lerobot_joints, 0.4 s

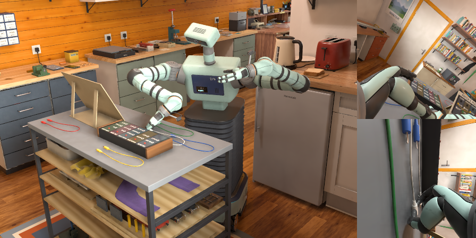R joints 107 47 -92 103 104 -137 128, 567 -189 2, -12 -64 -76, 98 -20 2, 2, tips 15 27 90, 16 48 92, 5 37 54. L joints 53 88 -4 115 130 -46 88, 515 188 301, -3 -98 -17, -99 0 13, 81, tips 13 10 103, 18 -89 104, 3 -89 105. Torso joints 110. Base. Camera 2206 635 748, -87 -35 -35, -36 93 -4
{"right_j1.pos": 107.4, "right_j2.pos": 47.0, "right_j3.pos": -92.4, "right_j4.pos": 103.1, "right_j5.pos": 104.5, "right_j6.pos": -136.8, "right_j7.pos": 128.0, "right_grip.pos": 3, "right_thumb_x.pos": 14.6, "right_thumb_y.pos": 27.3, "right_thumb_z.pos": 90.3, "right_index_x.pos": 15.6, "right_index_y.pos": 47.7, "right_index_z.pos": 91.5, "right_middle_x.pos": 5.3, "right_middle_y.pos": 36.5, "right_middle_z.pos": 53.7, "left_j1.pos": 52.8, "left_j2.pos": 87.6, "left_j3.pos": -4.0, "left_j4.pos": 114.9, "left_j5.pos": 129.9, "left_j6.pos": -45.8, "left_j7.pos": 87.9, "left_grip.pos": 100, "left_thumb_x.pos": 12.7, "left_thumb_y.pos": 10.3, "left_thumb_z.pos": 103.3, "left_index_x.pos": 17.8, "left_index_y.pos": -89.0, "left_index_z.pos": 104.3, "left_middle_x.pos": 3.4, "left_middle_y.pos": -89.5, "left_middle_z.pos": 105.3, "t1.pos": 109.9, "forward.pos": 0.0, "left.pos": 0.0, "turn_left.pos": 0.0}

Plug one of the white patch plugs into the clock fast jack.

{"right_j1.pos": 111.9, "right_j2.pos": 50.5, "right_j3.pos": -89.7, "right_j4.pos": 104.7, "right_j5.pos": 109.0, "right_j6.pos": -136.8, "right_j7.pos": 126.8, "right_grip.pos": 1, "right_thumb_x.pos": 15.6, "right_thumb_y.pos": 34.3, "right_thumb_z.pos": 87.3, "right_index_x.pos": 16.3, "right_index_y.pos": 41.7, "right_index_z.pos": 88.5, "right_middle_x.pos": 5.3, "right_middle_y.pos": 37.5, "right_middle_z.pos": 53.0, "left_j1.pos": 52.7, "left_j2.pos": 87.6, "left_j3.pos": -4.0, "left_j4.pos": 115.0, "left_j5.pos": 129.8, "left_j6.pos": -45.8, "left_j7.pos": 87.9, "left_grip.pos": 100, "left_thumb_x.pos": 12.7, "left_thumb_y.pos": 10.3, "left_thumb_z.pos": 103.3, "left_index_x.pos": 17.8, "left_index_y.pos": -89.0, "left_index_z.pos": 104.3, "left_middle_x.pos": 3.4, "left_middle_y.pos": -89.5, "left_middle_z.pos": 105.3, "t1.pos": 110.5, "forward.pos": 0.0, "left.pos": 0.0, "turn_left.pos": 0.0}
